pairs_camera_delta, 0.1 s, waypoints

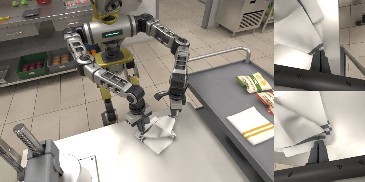R 22 177 813, 14 78 60, -79 46 -41, 3. L 181 109 856, 6 73 68, 8 -68 72, 2. Camera 1498, -6 -73 -68

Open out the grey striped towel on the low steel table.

R: position x=+0 y=+0 z=+0 rotation rx=-0.6 ry=-0.4 rz=+0.2 grip=+2 | L: position x=+0 y=+0 z=+0 grip=-1
